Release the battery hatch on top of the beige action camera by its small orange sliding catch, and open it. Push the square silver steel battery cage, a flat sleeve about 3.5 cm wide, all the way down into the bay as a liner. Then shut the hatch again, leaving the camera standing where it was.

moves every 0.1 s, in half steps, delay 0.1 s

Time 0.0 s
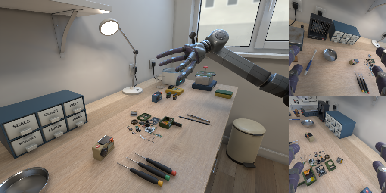C522 R527529419412540473464483592151t522413676i522587676m478587676r478413676e667557397 L452508259457548577567460563151t522588676i522412676m478412676r478588676e553558209

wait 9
R498502497499500498500t500501500i500499500m500499500r500501500
R483508477493502493500t500509500i500491500m500491500r500509500
R468516456488504484500t500512500i500488500m500488500r500512500
R454524439483506477500t500511500i500489500m500489500r500511500e468494525
R447528427480510475500t500508499i500490499m500490499r500510499e455496526
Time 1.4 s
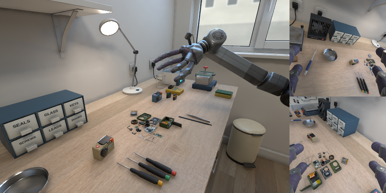C522 R523532412415545472464492593135t522423676i522577676m478577676r478423676e666556400 L452508259457548576567460563151t522588676i522412676m478412676r478588676e553558209

R445528424479510473500t500505500i500489500m500489500r500511500e445496525
R445528424480510472500t500505500i500489500m500489500r500511500e433498521
R444528422480512472500t500506500i500488500m500488500r500512500e423502513
R442528423480512472500t500508500i500489500m500489500r500511500e416504506
R442526423482514471500t500508500i500489500m500489500r500511500e410504500
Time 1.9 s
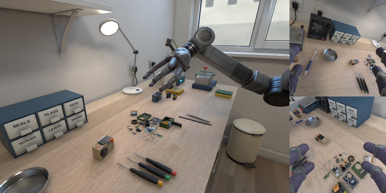C522 R506541388427561469477521595105t522434676i522559676m478559676r478441676e644556406 L452508259457548576566460563151t522588676i522412676m478412676r478588676e553558209

R444526422484514470500t500508500i500488500m500488500r500512500e408502492
R444526422485514472500t500509500i500488497m500488497r500512497e407502483
R442526423485516472500t500509500i500488491m500488491r500512491e407500476
R443526425485518472500t500509500i500488484m500488484r500512484e408498470
R441528426486518474500t500509499i500488483m500488483r500512483e409494465
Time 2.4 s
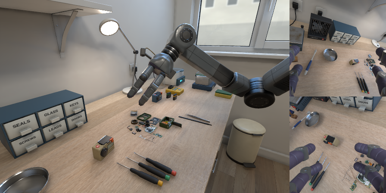C522 R490549367442575468500539592071t522448676i522539667m478539667r478461667e618556401 L452508259457548576566460563151t522588676i522412676m478412676r478588676e553558209

R441534426487518472500t500512491i500490489m500490489r500510489e415492459
R446540430487518472500t500512486i500491495m500491495r500509495e422490455
R455548441491518475500t500513483i500498499m500498499r500502499e438492458
R464554454493516478500t500511488i500496499m500496499r500504499e455496462
R479550471494512483500t500508494
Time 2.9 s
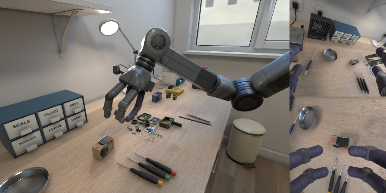C522 R477562349457585468526545585041t522468658i522528656m478528656r478472656e598554389 L452508259457548576566460563151t522588676i522412676m478412676r478588676e553558209

R491540486496508490500t500506498
R498522497498504497500t500498502i500493498m500493498r500507498
Rt500503499i500499500m500499500r500501500
hold
Rt500503499
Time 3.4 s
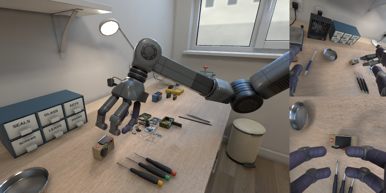C522 R476568347460586468531545583031t522472657i522523655m478523655r478477655e597554387 L452508259457548576567460563151t522588676i522412676m478412676r478588676e553558209

R501502502t500501500
R501518502
R502534503
R504540502
R504536502e515512493
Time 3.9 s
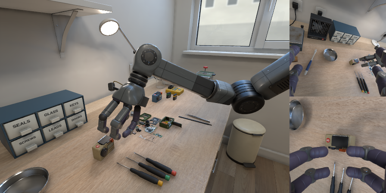C522 R476574347460586468531545583031t522474656i522525655m478525655r478475656e600555387 L452508259457548577567460563151t522588676i522412676m478412676r478588676e553558209

R501530502
R500524500
R502514499
hold
hold
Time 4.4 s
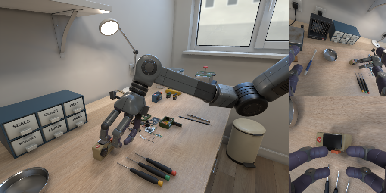C522 R476579348460586468531545583031t522474656i522525656m478525656r478475656e602557386 L452508259457548577567460563151t522588676i522412676m478412676r478588676e553558209

hold
Rt500506500i500496500m500496500r500505500
hold
Ri500495500m500495500
R500500500t500503500i500495500m500495500r500505500
Ri500495500m500496500r500504500
Rt500498499i500500501m500495500r500505500
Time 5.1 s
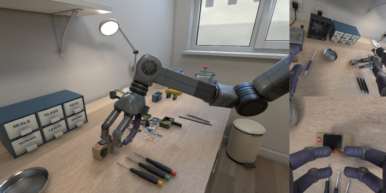C522 R476579348460586468531545583020t522480656i522520656m478520656r478480656e602557386 L452508259457548577567460563151t522588676i522412676m478412676r478588676e553558209

Rt500498499i500501500m500495500r500505500
hold
Rm500495500r500505500
Rm500495500r500505500
Rr500505500
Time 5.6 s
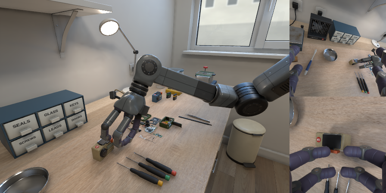C522 R476579348460586468531545583022t522478656i522520656m478512656r478488656e602557386 L452508259457548577567460563151t522588676i522412676m478412676r478588676e553558209

Rm500495500r500505500
Rt500502500m500498500r500501500
Rt500509497i500490495m500492495r500508495
Rt500505500i500497500m500497500r500503500
Rt500503500i500498500m500498500r500502500
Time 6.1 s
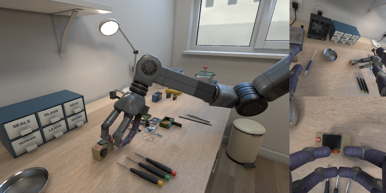C522 R476579347460586468531545583019t522481656i522519655m478508655r478493655e602557386 L452508259457548577567460563151t522588676i522412676m478412676r478588676e553558209

Rt500509495i500488494m500489494r500510494
Rt500515491i500479488m500480486r500519486
Rt500518488i500475484m500477482r500523482
Rt500514492i500481488
Rt500516491i500479488m500475482r500525482
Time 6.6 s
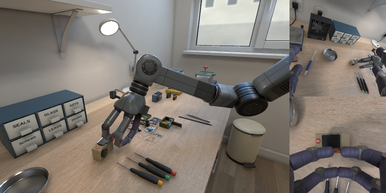C522 R476579348460586468531545583009t522485654i522514653m478507655r478493655e602557386 L452508259457548577567460563151t522588676i522412676m478412676r478588676e553558209

R500502500t500516490
Rt500516489r500526482
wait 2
Rt500509495i500489495m500486492r500514492
Rt499500500i500499500m500499500r500501500
Rt500498500i500501500m500501500r500499500
Rt500497500i500503500m500502499r500498499
Rt500496500i500505501m500503499r500497499
Rt500492500i500511502m500513500r500487500
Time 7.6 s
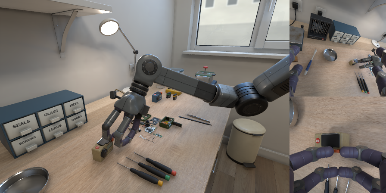C522 R476579348460586468531545583012t522483656i522514653m478509656r478491656e602557386 L452508259457548577567460563151t522588676i522412676m478412676r478588676e553558209

Rt500485500i500522505m500521500r500479500
Rt500489501i500520504
Ri500509501
Ri500498499
Rr500498500
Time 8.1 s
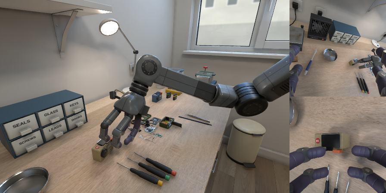C522 R476579348460586468531545583046t522469657i522535657m478529655r478471656e602557386 L452508259457548577567460563151t522588676i522412676m478412676r478588676e553558209

Rt500500499
hold
hold
hold
R503500501508492497500t500499500i500501500m500502500r500498500
R506500501516486495500
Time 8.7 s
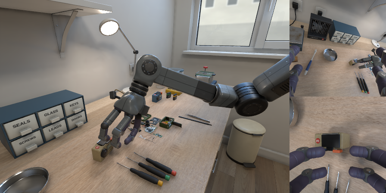C522 R476579348461586468531545584042t522469656i522531656m478530655r478469656e602557386 L452508259457548577567460563151t522588676i522412676m478412676r478588676e553558209

R506498501519484493500r500499500
R506500501520482494500i500501500
R508506505520478494500
R509514511521476496500e485484510
R503516512519476497500e487486506
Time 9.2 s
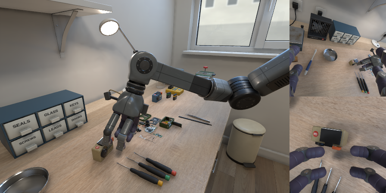C522 R478580349470593479516526595044t522468656i522532656m478532656r478468656e596552390 L452508259457548577567460563151t522588676i522412676m478412676r478588676e553558209

R497520511515478498500
R493516507508486497500
R492512505502496499500
R494504502
R497498502
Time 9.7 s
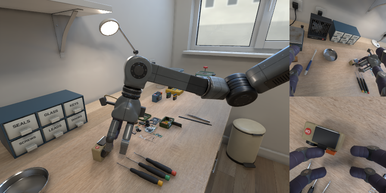C522 R477585351474595484503517598044t522468656i522532656m478532656r478468656e593549391 L452508259457548577567460563151t522588676i522412676m478412676r478588676e553558209

R498492501
R500488500
R498484501
R497484502
R497484502500506504500
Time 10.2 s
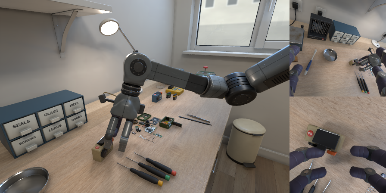C522 R476582352474595484504517598044t522468656i522532656m478532656r478468656e593548391 L452508259457548577567460563151t522588676i522412676m478412676r478588676e553558209

R497484502500514507500
R492484503501518509500
R489484505502518511500e504500507
R484484505502520511500e502492518
R481484507503520512500e500490514
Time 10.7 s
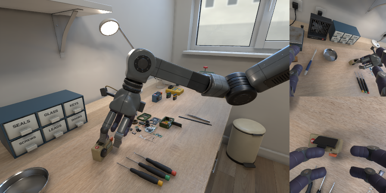C522 R473577353463593490518517597044t522468656i522532656m478532656r478468656e593547393 L452508259457548577567460563151t522588676i522412676m478412676r478588676e553558209

R480488506503518512500e499492510
R483492503502514511500e498492508
R486496504502510506500e497490511
R490498504500506504500e497490511
Re500494507
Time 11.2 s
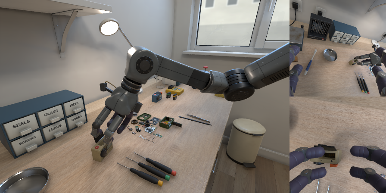C522 R469575354456590497528517594044t522468656i522532656m478532656r478468656e593545396 L452508259457548577567460563151t522588676i522412676m478412676r478588676e553558209

hold
hold
hold
R504472510504498500500
R508448524511492498500
R513446539522478493500
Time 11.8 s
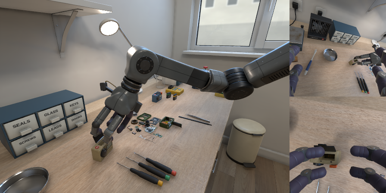C522 R469573355455589498528516595044t522468656i522532656m478532656r478468656e593544397 L452508259457548577567460563151t522588676i522412676m478412676r478588676e553558209

R519460552533466489500
R522472562535460485500e493456538
R523480566536458482500e498460534
R524484568535458480500e500458533
R522486569535460480500e500456533
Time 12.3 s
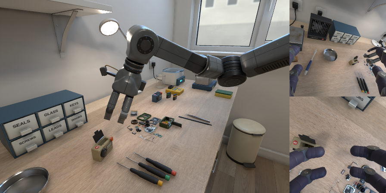C522 R475562372464592513492483598044t522468656i522532656m478532656r478468656e591530409 L452508259457548577567460563151t522588676i522412676m478412676r478588676e553558209

R520490565534458479500e500454533
R520492565532458475500e500438538
R518492567531460474500e500438533
R518494567530460472500
R519498564527460471500
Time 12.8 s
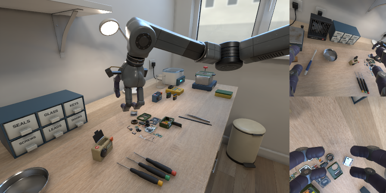C522 R481560391476592531450461577044t522468656i522532656m478532656r478468656e591516418 L452508259457548577567460563151t522588676i522412676m478412676r478588676e553558209

R515500561526460470500
R514510560526460467500
R511518555524460466500
R509526549523460465500e488462503
R508534542522462463500e482462497
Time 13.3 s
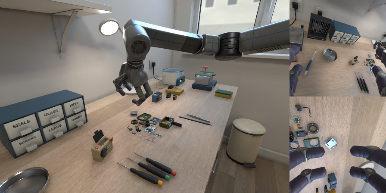C522 R485563408489588546415468541044t522468656i522532656m478532656r478468656e590506420 L452508259457548577567460563151t522588676i522412676m478412676r478588676e553558209

R503542531519464462500e470466486
R499550522518464461500e465474477
R496550512515470467500e464484473
R496544505510478475500e471486476
R498524501505488485500
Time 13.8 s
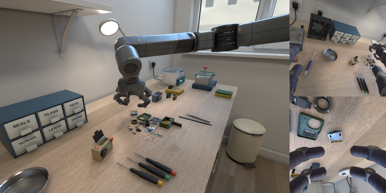C522 R486575415501581559400496507044t522468656i522532656m478532656r478468656e581500415 L452508259457548576566460563151t522588676i522412676m478412676r478588676e553558209

R500506500
R502502499500498500500
hold
R500502500
R500508507
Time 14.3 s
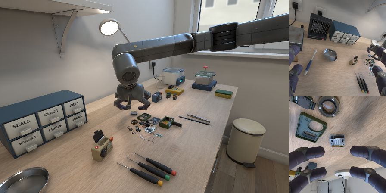C522 R486577415502580560400500503044t522468656i522532656m478532656r478468656e580499414 L452508259457548577567460563151t522588676i522412676m478412676r478588676e553558209

R500516514
R500520519
R501522521
R501520516
R500516512
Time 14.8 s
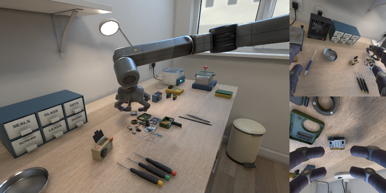C522 R485582420502580560400500503044t522468656i522532656m478532656r478468656e581501414 L452508259457548577567460563151t522588676i522412676m478412676r478588676e553558209

R498510508
R495506503
R488502500
R483502499
R478500499
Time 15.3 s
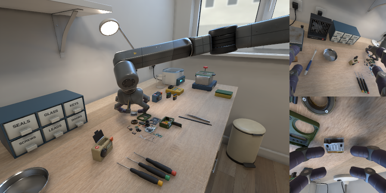C522 R484584421502580560400500503044t522468656i522532656m478532656r478468656e579502412 L452508259457548576567460563151t522588676i522412676m478412676r478588676e553558209

R474500500
R474500500
R477500500
R481500500
R487500501
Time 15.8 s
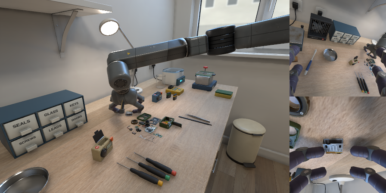C522 R477584421502580560400501503044t522468656i522532656m478532656r478468656e574503407 L452508259457548576567460563151t522588676i522412676m478412676r478588676e553558209

R493500500
hold
hold
R503502493500504500500
R506504487500506500500
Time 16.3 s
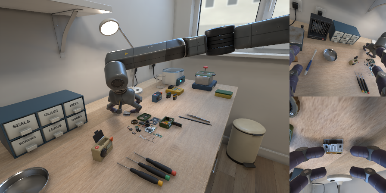C522 R476584421502580560400500503044t522468656i522532656m478532656r478468656e573503406 L452508259457548577567460563151t522588676i522412676m478412676r478588676e553558209

R505506485500506500500
R503508486500506500500
R502506492
hold
hold
